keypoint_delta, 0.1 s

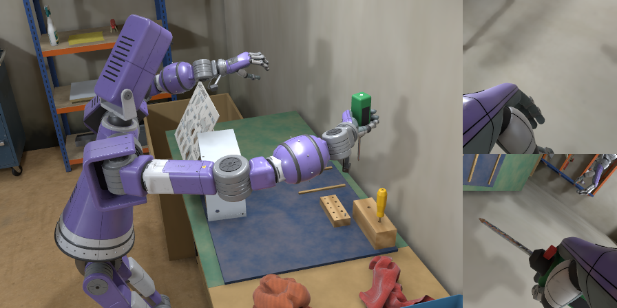R 375 696 1386, 93 3 38, -38 3 92, 0, tips 16 44 121, 21 62 122, 4 47 123, -12 55 119. L 69 707 1871, 79 54 30, -60 77 20, 38, tips 15 -20 125, 21 -73 125, 4 -74 125, -13 -74 122. Base. Camera 1999, -3 49 87, 100 6 0

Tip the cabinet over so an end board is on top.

R502503501500505499500505499t501535478i500497500m501488494r500500500 L503502501495505500502500498t500500499i500499500m500500500r500500500 B500500500
